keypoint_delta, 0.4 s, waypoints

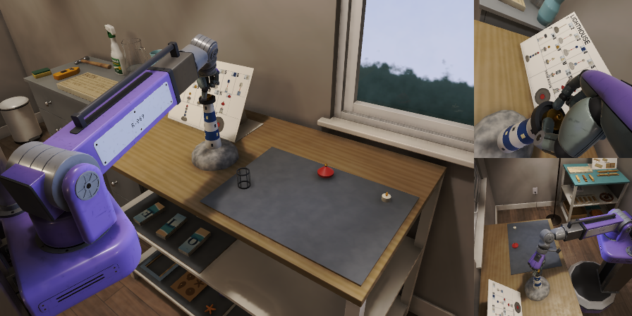R -153 514 1197, 0 100 0, -12 0 99, 2, tips 22 31 104, 18 65 105, 7 33 70, -8 29 65, -17 31 57. Camera 1565, -5 54 84, 100 9 0

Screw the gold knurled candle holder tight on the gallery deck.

R504501498500500505501500496t498514493i503482489m500500500r500500498l501500500
